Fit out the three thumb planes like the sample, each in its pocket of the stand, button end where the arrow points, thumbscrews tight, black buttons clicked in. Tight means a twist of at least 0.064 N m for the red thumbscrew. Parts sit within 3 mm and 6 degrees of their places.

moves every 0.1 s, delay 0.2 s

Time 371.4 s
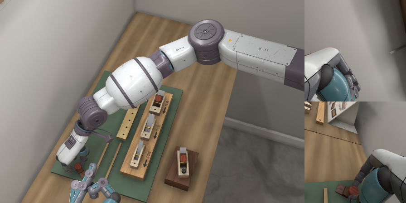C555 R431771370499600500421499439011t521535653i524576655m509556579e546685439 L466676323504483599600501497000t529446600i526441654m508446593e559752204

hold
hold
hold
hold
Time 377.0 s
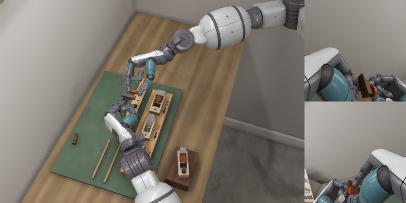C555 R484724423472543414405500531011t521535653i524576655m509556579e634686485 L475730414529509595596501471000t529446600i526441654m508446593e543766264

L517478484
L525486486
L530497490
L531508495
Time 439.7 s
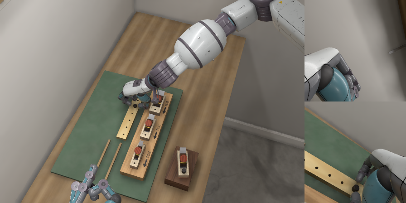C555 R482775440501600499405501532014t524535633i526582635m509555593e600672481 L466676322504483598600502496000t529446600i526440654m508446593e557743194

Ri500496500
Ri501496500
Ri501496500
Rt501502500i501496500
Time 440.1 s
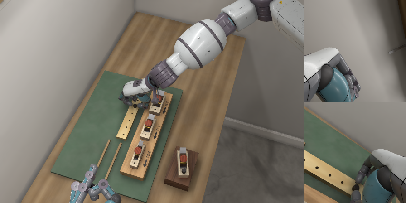C555 R482775440501600500405501532007t523538633i527576635m509555593e600672481 L466676322504483598600502496000t529446600i526440654m508446593e557743194

Rt501504500i500496500
Ri500496500
Rt500505500i500496501
Rt500501499i500499500
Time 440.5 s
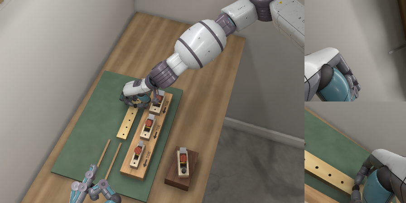C555 R482775440501600500405501532004t524539634i527573635m509555593e600672481 L466675322504483598600502496000t529446600i526440654m508446593e557743194

Rt501503498i501498498m500500498
Rt501505497i501496496m500499496
hold
Rt501506498i501495498m500500496
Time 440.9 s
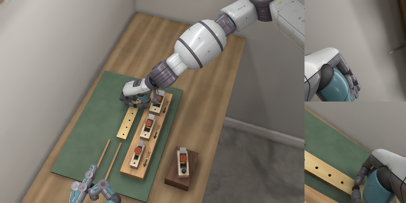C555 R482775440501600500405501532003t524540633i527572635m509555591e600673481 L466676322504483598600502496000t529446600i526440654m508446593e557743194

Rm500500496
Rm500500496
Rm500500496
hold
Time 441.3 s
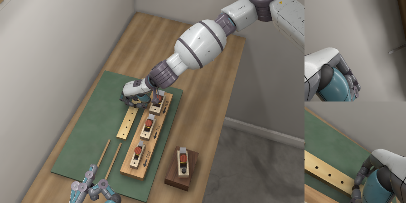C555 R482775440501600500405501532002t524541633i527572635m509554586e600673481 L466675322504483598600502496000t529446600i526440654m508446593e557743194

Rm500500496
R500500500
R500498500m500500496
R500494500
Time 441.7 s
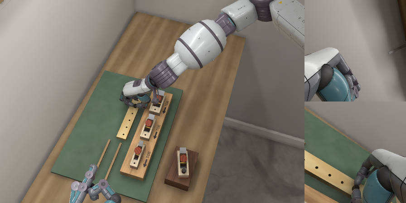C555 R482775440501600500405501532002t524541633i527572635m509554581e600673481 L466676322504483598600502496000t529446600i526440654m508446593e557743194

R500490500
R500485500t501504499i501494497m500502499e503490502
R500481500e503488502
R500474496e504486503
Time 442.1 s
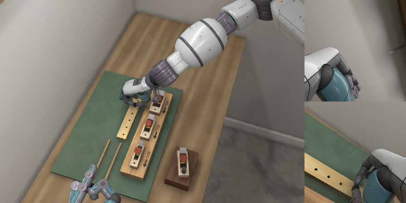C555 R482772440500600500405500532002t524541633i528572635m509555579e601671481 L466675322504483598600502496000t529446600i526440654m508446593e557743194

R500467491e504484503
R500461484e501482501
R500457476e497481499
R500466464500499500500e490486497
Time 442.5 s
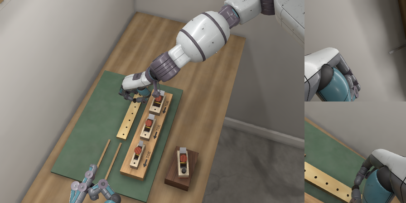C555 R482759437500600500405500532003t524541633i528572635m509556579e603665482 L466675322504483598600502496000t529446600i526440654m508446593e557743194

R501480455e481493494
R500491449e474498491
R499496445e468501487
R500500442e464503485
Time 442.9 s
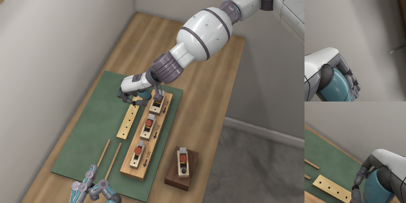C555 R483748420499600500405499531003t524541633i528572635m509556579e596661480 L466675322504483598600502496000t529446600i526440654m508446593e557744194

R501501441e463504483
R501500442e462505480
R501501443e461505478
R501510447e462510476
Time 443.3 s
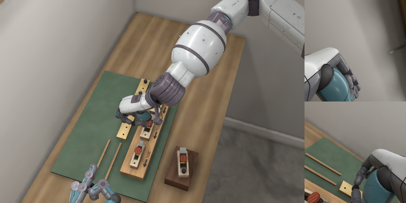C555 R483748396500600500405500531003t524541633i528572635m509556579e581662473 L466675322504483598600502496000t529446600i526440654m508446593e557743194

R501520452e465516476
R500527463e472519479
R501534473e479523483
R501528485e488520489
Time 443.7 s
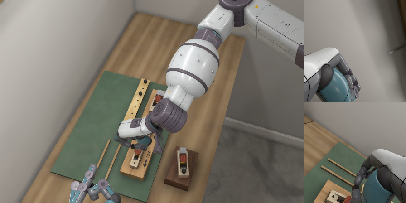C555 R483757375500600500405500531003t524541633i528572635m509556579e567668463 L466676322504483598600502496000t529446600i526440654m508446593e557743194

R500516494e496511495
R500507498
R501504499
hold
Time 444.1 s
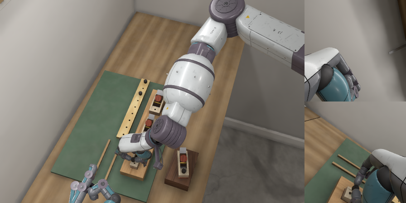C555 R483763372500600500405500531003t524541633i528572635m509556579e564673460 L466675322504483598600502496000t529446600i526440654m508446593e557743194

hold
hold
R501500500
R502501501
hold
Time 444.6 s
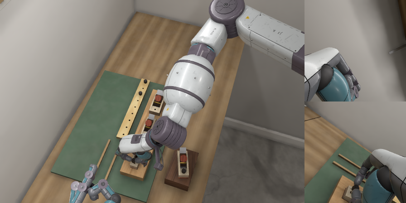C555 R484763372500600500405500531003t524541633i528572635m509556579e564674460 L466676322504483598600502496000t529446600i526440654m508446593e557743194

R501502500
R500502499
R500503500
R500502500
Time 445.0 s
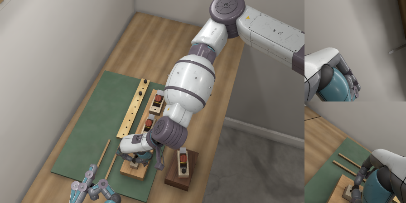C555 R484764372500600500405500531003t524541633i528572635m509556579e564674460 L466676322504483598600502496000t529446600i526440654m508446593e557743194

R500502500
R500502500
R500502500
R500502500
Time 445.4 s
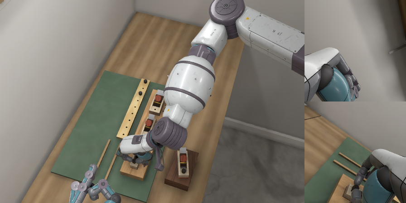C555 R484765372500600500405500531003t524541633i528572635m509556579e564675460 L466675322504483598600502496000t529446600i526440654m508446593e557743194

R500500500
hold
hold
hold
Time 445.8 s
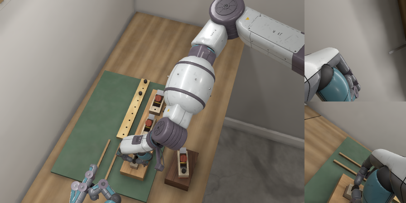C555 R484765372500600500405500531003t524541633i528572635m509556579e564675460 L466676322504483598600502496000t529446600i526440654m508446593e557743194

hold
hold
Rt501503499i501496497
Rt500501500i500499500
Rt500499500i500501500
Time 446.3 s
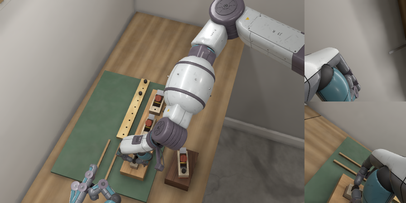C555 R484765372500600500405500531003t524541633i528572635m509556579e564675460 L466676322504483598600502496000t529446600i526440654m508446593e557743194

hold
Rt500499500i500501500
Rt500499500i500501500
Rt500496500i499504500
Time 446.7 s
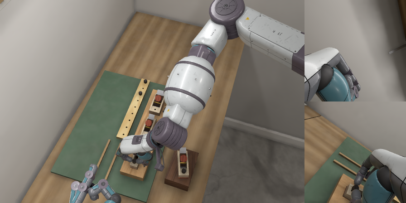C555 R484765372500600500405500531005t524540633i528573635m509556579e564675460 L466676322504483598600502496000t529446600i526440654m508446593e557743194

Rt500494500i499507500m500499505
Rt500496500m500500507
Rt500499500i499504500m500500507
Rm499500507
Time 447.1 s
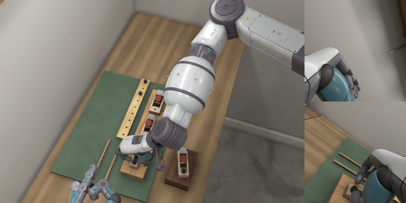C555 R484765372500600500405500531012t524535633i527579635m509555583e564675460 L466676322504483598600502496000t529446600i526440654m508446593e557743194

R500499500m499499506
R500497500m500499506
R500493500m500499504
R500491500
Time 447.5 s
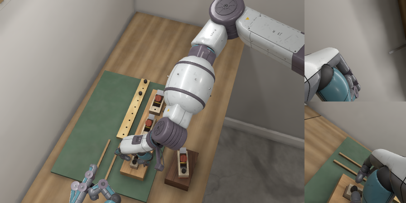C555 R484764372500600500405500531012t524535633i526581635m508555591e564675460 L466676322504483598600502496000t529446600i526440654m508446593e557743194

R500490500
R500492500
R500495500
hold
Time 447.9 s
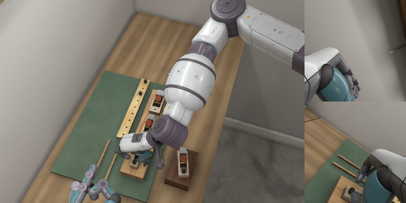C555 R484761372500600500405500531012t524535633i526581635m508554593e564673461 L466675322504483598600502496000t529446600i526440654m508446593e557743194

hold
R495502502
R491504503
R488506503
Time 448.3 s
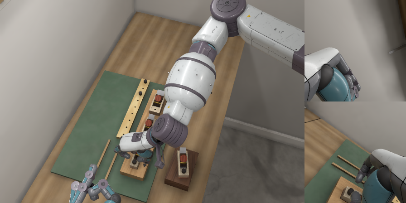C555 R483761372500600500405500531012t524535633i526581635m508554593e564673461 L466676322504483598600502496000t529446600i526440654m508446593e557743194

R489508502e496502496
R492508502e497502497
R497508501e499503498
R500508501e500505499
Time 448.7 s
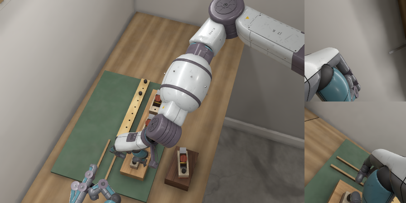C555 R479764373500600500405500531012t524535633i526581635m508554593e563674459 L466676322504483598600502496000t529446600i526440654m508446593e557743194

R500507500e500504499
R500508500e499505500
R500508500e500505500
Rt501500502e500505500
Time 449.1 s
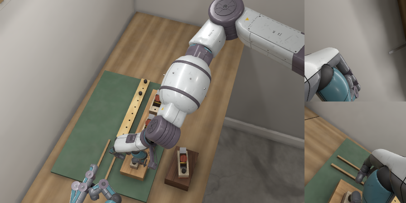C555 R479765373500600500405500531011t524536632i526581635m508554593e563675459 L466675322504483598600502496000t529446600i526440654m508446593e558743194

Rt501499503
R499507501
Rt502498504
Rt502497505i500501500
R499503501
R499499502t502496505
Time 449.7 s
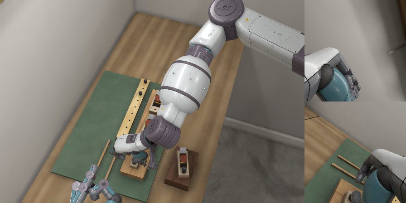C555 R479765373501600499405501531011t523537631i526581635m508554593e563675459 L466676322504483598600502496000t529446600i526440654m508446593e557743194

R500492504
R501483510t501496503e507487507
R503474522t500499500e517480515
R504471534t499501498e526478521
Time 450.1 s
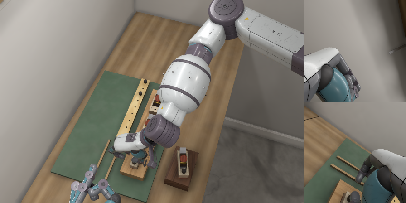C555 R479762375500600500405501531015t525533636i526581636m508554593e564673461 L466676322504483598600502496000t529446600i526440654m508446593e557744194

R506473545t499502497e534479526
R506476550e539481526
R505482554e542485525
R505489556e542489522
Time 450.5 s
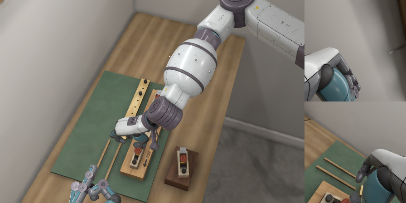C555 R481751392500600500405500531013t524534634i526581636m508554593e577665471 L466676322504483598600502496000t529446600i526440654m508446593e557743194

R507498557e541494521
R507500558e540496518
R506500558e539497516
R506501558e537497513
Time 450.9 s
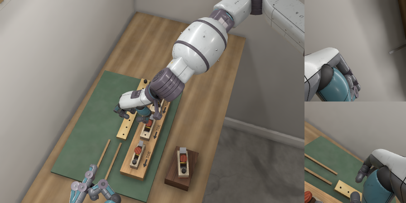C555 R483748412500600500405500531013t524535633i526581636m508554593e594661479 L466676322504483598600502496000t529446600i526440654m508446593e557744194

R506510555e532501510
R506517552e527505507
R506529547e520510505
R505537543e514513504
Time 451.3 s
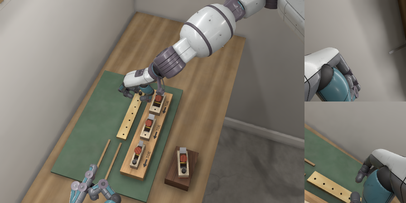C555 R486750435500600500405500531013t524535633i526581636m508554593e608661484 L466675322504483598600502496000t529446600i526440654m508446593e557743194

R504540538e509515502
R503536532e506514501
R502526521e503510500
R503520511
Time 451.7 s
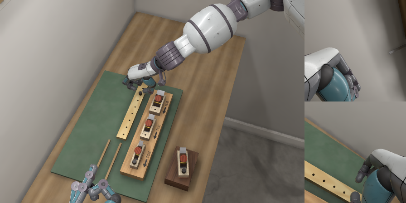C555 R487766454500600500405500531013t524535633i526581636m508554593e612666485 L466675322504483598600502496000t529446600i526440654m508446593e557743194

R501508504
R500503501
hold
hold
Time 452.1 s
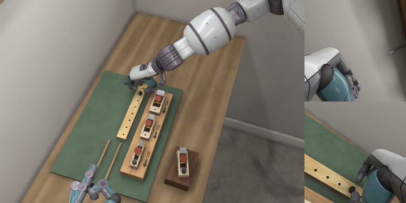C555 R488771457500600500405500531013t524535633i526581636m508554593e612668485 L466675322504483598600502496000t529446600i526440654m508446593e557743194

R500504500
R499508500
R499510499500501499500
R498508499
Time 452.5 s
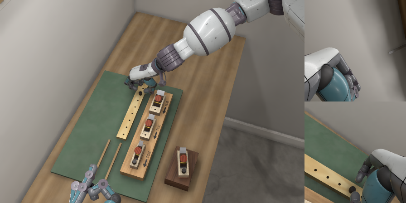C555 R488772457500600500405500531013t524535633i526581636m508554593e612669485 L466675322504483598600502496000t529446600i526440654m508446593e557743194

R499507499
R500506500
hold
hold
